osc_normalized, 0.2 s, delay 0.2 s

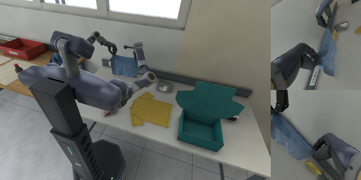R 717 -104 283, 16 5 -99, 94 30 17, 0, tips 15 40 122, 21 53 124, 4 57 124, -13 52 121, -28 54 109. L 702 117 285, 10 -13 -99, -63 76 -16, 0, tips 15 -41 123, 21 -54 125, 4 -55 125, -12 -50 122, -28 -52 109. Base. Camera -417 -473 923, 72 22 -66, 33 -94 4

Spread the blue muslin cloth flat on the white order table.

[-0.077, -0.001, -0.125, -0.003, 0.023, 0.000, 1.00, 0.000, 0.000, 0.000, 0.000, 0.000, 0.000, 0.000, 0.000, 0.000, 0.000, 0.000, 0.000, 0.000, 0.000, 0.000, -0.077, -0.005, -0.122, 0.010, 0.012, 0.000, 1.00, 0.000, 0.000, 0.000, 0.000, 0.000, 0.000, 0.000, 0.000, 0.000, 0.000, 0.000, 0.000, 0.000, 0.000, 0.000, 0.000, 0.000, 0.000]
